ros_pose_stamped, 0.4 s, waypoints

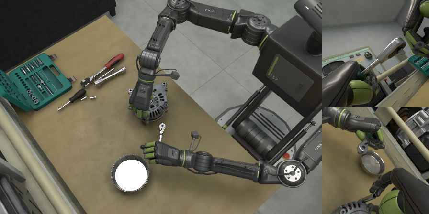R 548 -289 896, 3 0 -100, 85 52 2, 20, tips 15 29 125, 24 64 126, 7 64 125, -10 40 66, -21 39 60. L 664 -165 904, 63 -63 -46, -30 35 -89, 0, tips 24 -67 106, 21 -45 62, 6 -40 64, -10 -39 62, -18 -34 50. Camera 855 181 1968, -30 -37 -88, -76 65 -1
right_pose: {position: {x: 0.5475, y: -0.2888, z: 0.8963}, orientation: {x: 0.488, y: 0.873, z: 0.006, w: 0.012}}
right_gripper: {position: 0.0204}
right_thumb: {thumb_x: 0.0148, thumb_y: 0.0290, thumb_z: 0.1246}
right_index: {index_x: 0.0235, index_y: 0.0643, index_z: 0.1258}
right_middle: {middle_x: 0.0066, middle_y: 0.0645, middle_z: 0.1250}
right_ring: {ring_x: -0.0097, ring_y: 0.0397, ring_z: 0.0663}
right_little: {little_x: -0.0210, little_y: 0.0389, little_z: 0.0598}
left_pose: {position: {x: 0.6638, y: -0.1655, z: 0.9045}, orientation: {x: -0.312, y: 0.795, z: -0.478, w: 0.206}}
left_gripper: {position: 0.0000}
left_thumb: {thumb_x: 0.0242, thumb_y: -0.0670, thumb_z: 0.1059}
left_index: {index_x: 0.0212, index_y: -0.0452, index_z: 0.0622}
left_middle: {middle_x: 0.0056, middle_y: -0.0402, middle_z: 0.0638}
left_ring: {ring_x: -0.0101, ring_y: -0.0387, ring_z: 0.0616}
left_little: {little_x: -0.0178, little_y: -0.0336, little_z: 0.0496}

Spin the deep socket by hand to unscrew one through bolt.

right_pose: {position: {x: 0.5462, y: -0.2872, z: 0.8958}, orientation: {x: 0.649, y: 0.761, z: 0.006, w: 0.006}}
right_gripper: {position: 0.0202}
right_thumb: {thumb_x: 0.0148, thumb_y: 0.0291, thumb_z: 0.1247}
right_middle: {middle_x: 0.0066, middle_y: 0.0644, middle_z: 0.1250}
right_little: {little_x: -0.0208, little_y: 0.0388, little_z: 0.0599}
left_pose: {position: {x: 0.6635, y: -0.1654, z: 0.9050}, orientation: {x: -0.312, y: 0.795, z: -0.477, w: 0.205}}
left_thumb: {thumb_x: 0.0258, thumb_y: -0.0840, thumb_z: 0.0905}
left_index: {index_x: 0.0202, index_y: -0.0404, index_z: 0.0602}
left_middle: {middle_x: 0.0057, middle_y: -0.0403, middle_z: 0.0638}
left_ring: {ring_x: -0.0111, ring_y: -0.0409, ring_z: 0.0583}
left_little: {little_x: -0.0160, little_y: -0.0364, little_z: 0.0492}
